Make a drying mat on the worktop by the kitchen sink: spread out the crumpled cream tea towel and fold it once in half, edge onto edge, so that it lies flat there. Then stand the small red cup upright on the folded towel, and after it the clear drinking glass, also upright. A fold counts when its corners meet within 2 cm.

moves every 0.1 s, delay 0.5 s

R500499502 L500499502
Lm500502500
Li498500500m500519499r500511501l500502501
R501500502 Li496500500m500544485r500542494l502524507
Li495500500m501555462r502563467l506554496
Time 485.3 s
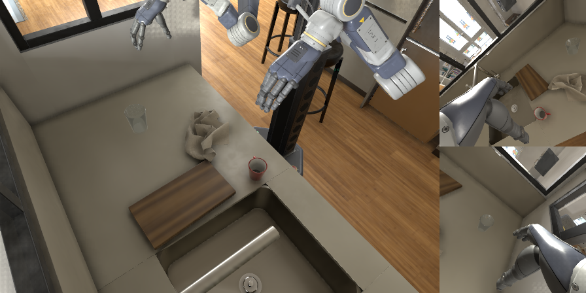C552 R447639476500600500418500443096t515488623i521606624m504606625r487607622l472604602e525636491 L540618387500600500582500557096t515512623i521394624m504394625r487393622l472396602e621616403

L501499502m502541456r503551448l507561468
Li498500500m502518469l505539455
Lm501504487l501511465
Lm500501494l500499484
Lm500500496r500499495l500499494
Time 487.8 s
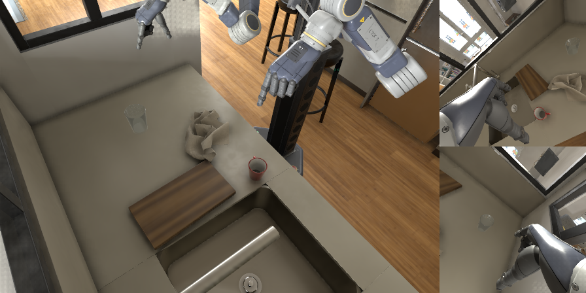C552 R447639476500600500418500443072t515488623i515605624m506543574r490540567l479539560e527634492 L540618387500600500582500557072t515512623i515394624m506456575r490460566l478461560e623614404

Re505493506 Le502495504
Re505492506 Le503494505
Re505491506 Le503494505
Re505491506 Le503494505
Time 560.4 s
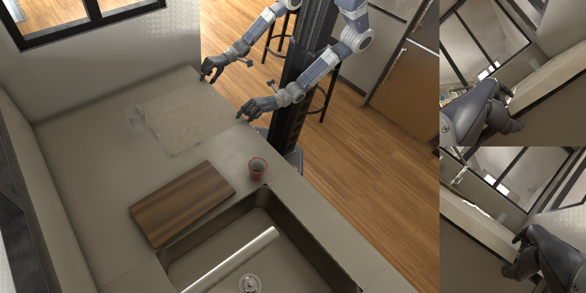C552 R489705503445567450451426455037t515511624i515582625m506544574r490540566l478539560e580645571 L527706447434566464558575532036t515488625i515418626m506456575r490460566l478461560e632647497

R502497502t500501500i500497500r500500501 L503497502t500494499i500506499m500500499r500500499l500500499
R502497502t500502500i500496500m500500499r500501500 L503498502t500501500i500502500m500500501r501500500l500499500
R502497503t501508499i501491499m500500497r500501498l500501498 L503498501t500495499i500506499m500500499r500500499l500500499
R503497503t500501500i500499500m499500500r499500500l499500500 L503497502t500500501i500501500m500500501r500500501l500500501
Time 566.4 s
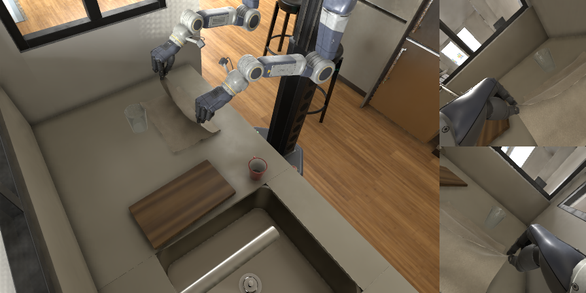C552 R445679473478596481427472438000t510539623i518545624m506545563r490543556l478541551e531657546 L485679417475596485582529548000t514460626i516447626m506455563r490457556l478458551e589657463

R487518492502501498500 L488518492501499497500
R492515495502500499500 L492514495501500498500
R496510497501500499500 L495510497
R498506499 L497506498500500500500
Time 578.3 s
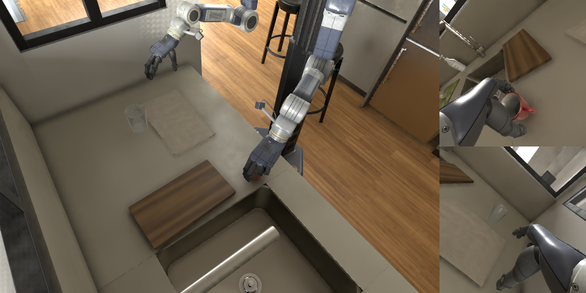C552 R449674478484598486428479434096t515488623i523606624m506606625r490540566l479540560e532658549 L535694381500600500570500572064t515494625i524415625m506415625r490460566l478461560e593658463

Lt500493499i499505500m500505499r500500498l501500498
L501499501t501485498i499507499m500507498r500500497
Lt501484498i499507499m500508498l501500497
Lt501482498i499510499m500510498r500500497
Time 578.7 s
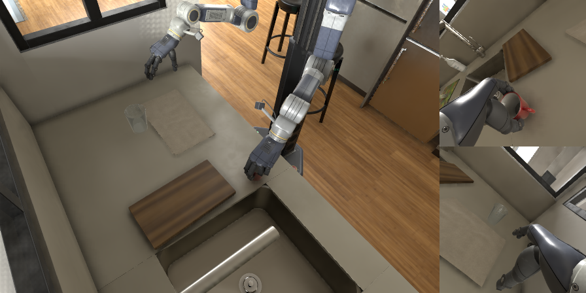C552 R449674478484598486428479434096t515488623i523606624m506606625r490540566l479540560e532658549 L535694381500600500570500572051t515488625i524422625m506422626r490460566l478461560e593658463

Lr500500497l500500498
Lt500482497m500510498l500500498
L500496501r499500497l500500498
L500492501
L500487501t501482497i499509498r500500497l500499498
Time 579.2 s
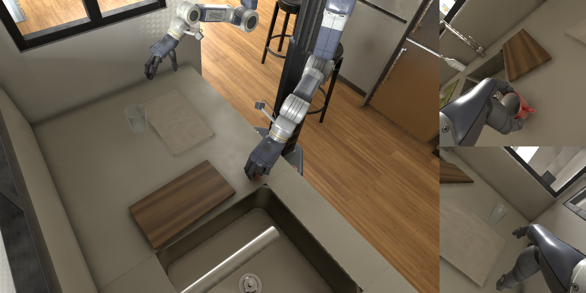C552 R449674478484598486428479434096t515488623i523606624m506606625r490540566l479540560e532658549 L535694381500600500570500572048t516486624i524423625m506423625r491460563l479461557e593658463

L501483501
L501484501
L501488501m500508498r500499498l500499498
hold
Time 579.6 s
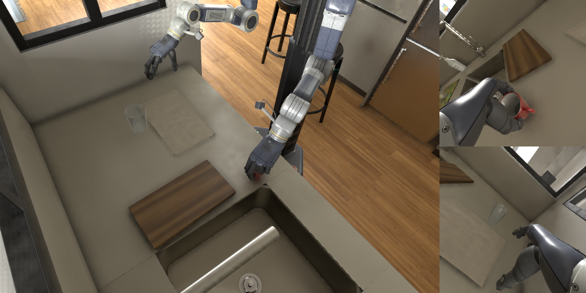C552 R449674478484598486428479434096t515488623i523606624m506606625r490540566l479540560e532658549 L535692380500600500570500572047t515486624i524424626m506424625r490460560l479460555e593658463

hold
L500499501r499498499
hold
hold
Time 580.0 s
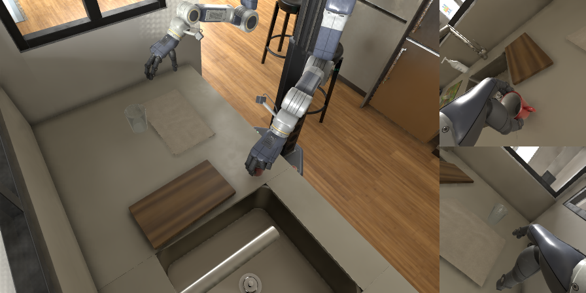C552 R449674478484598486428479434096t515488623i523606624m506606625r490540566l479540560e532658549 L535686380500600500570500572046t515486624i524424625m506425625r490460557l478459552e592658462

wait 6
L495498507500501500500
L487498514500502500500
L477497523500503500500
L469495530500504500500
L464495535500504500500
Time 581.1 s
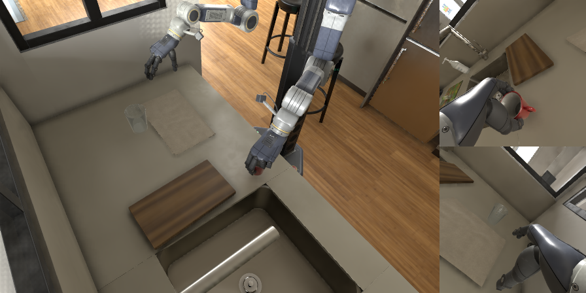C552 R449674478484598486428479434096t515488623i523606624m506606625r490540566l479540560e532658549 L535686380500600500570500572046t515486624i524424625m506425625r490458556l478459551e592658461

L463495536500504500500
L462496536500504500500
L462496535500504500500e494498492
L461498533500505500500
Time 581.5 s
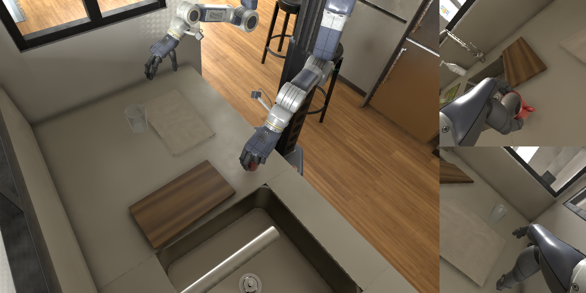C552 R449674478484598486428479434096t515488623i523606624m506606625r490540566l479540560e532658549 L527686388500600500572500569046t515486624i524424625m506425625r490458556l478459551e592658463

L460500529500505500500
L457501527500505501500
L456502526500505501500
L457503525500506500500t502483498r500499500
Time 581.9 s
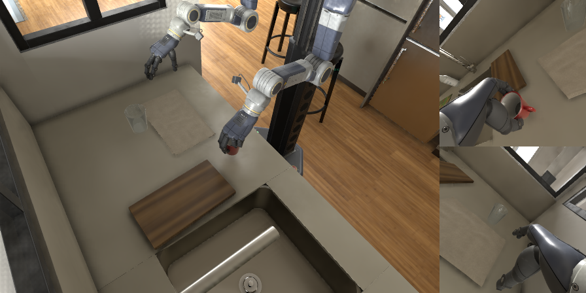C552 R449674478484598486428479434096t515488623i523606624m506606625r490540566l479540560e532658549 L510684403501600500576499564046t515486624i524424625m506425625r490458556l478459551e590657462

L459504524500505500500
L467508520500504501500
L477512515
L487514509500501501500
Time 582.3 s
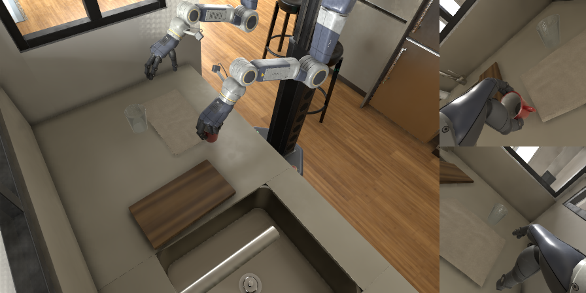C552 R449674478484598486428479434096t515488623i523606624m506606625r490540566l479540560e532658549 L492685415501600500581500559046t515486624i524424625m506425625r490458556l478459551e582655457

L495513504
L500509502
L502505501t501484498i499508499m500507498
hold
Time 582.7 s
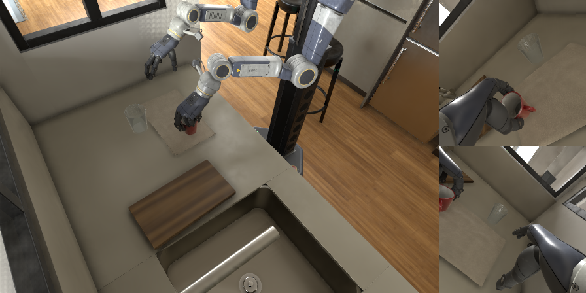C552 R449674478484598486428479434096t515488623i523606624m506606625r490540566l479540560e532658549 L475688425501600500585499553046t516486625i524424625m506425625r490457556l478459551e572651454

L501500500t501488499i499506500m500505499
Lt500496500i500502500m500502500
Lt500501500i500499500m500499500
Lt500502500i500498500m500498500
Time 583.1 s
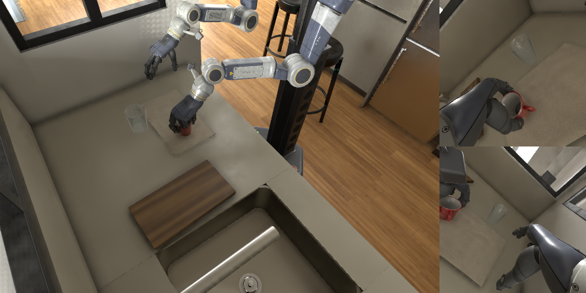C552 R449674478484598486428479434096t515488623i523606624m506606625r490540566l479540560e532658549 L472693427500600500585500552046t516486625i524424625m506425625r490457556l478459551e572651455

Lt500503500i500497500m500497500
Lt500504500i500496500m500496500
Lt500510500i500488500m500487500r500502503l500501501
Lt500514500i500484500m500483500r500503504l501502505
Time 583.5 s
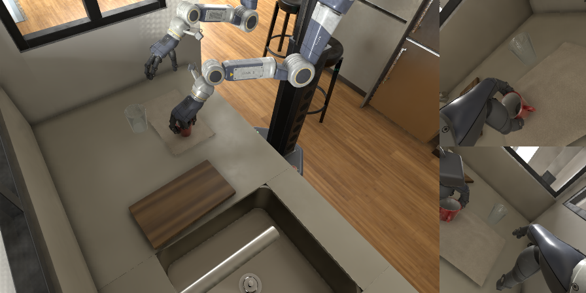C552 R449674478484598486428479434096t515488623i523606624m506606625r490540566l479540560e532658549 L472694426500600500585500552050t516488625i524422626m506423625r490457556l478459551e572651455

Lt500511500m500486500r500502506l500501504
Ll500501503
Ll500500502
Lr500500502
Lt500499500r500500502l501500502
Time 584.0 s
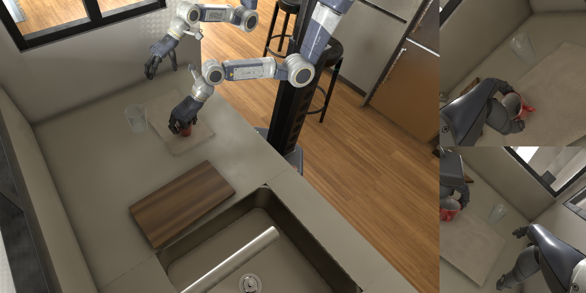C552 R449674478484598486428479434096t515488623i523606624m506606625r490540566l479540560e532658549 L472694426500600500585500552072t515498625i524410626m506411626r490459559l478460553e572651455

Lr500500502
Lr500500502l500500502
Lr500500502
Ll500500501
L502499500
